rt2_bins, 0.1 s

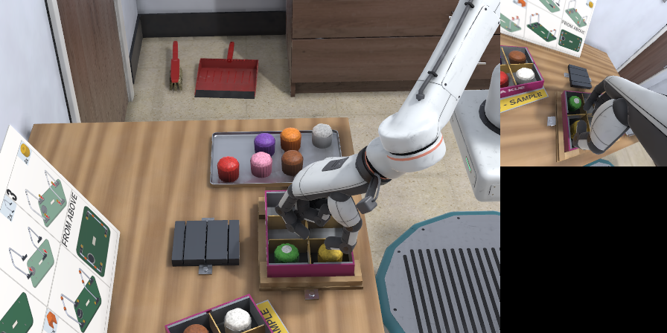R 516 378 64, 2 5 -100, 84 -54 -1, 15, tips 24 41 154, 24 93 156, 9 61 99, -14 57 89, -30 56 80. Camera 620 1340 1051, 1 -76 -64, -100 1 -2

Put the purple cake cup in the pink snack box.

0 142 128 127 127 127 136 220 128 128 128 128 128 128 128 128 128 128 128 128 128 128 128
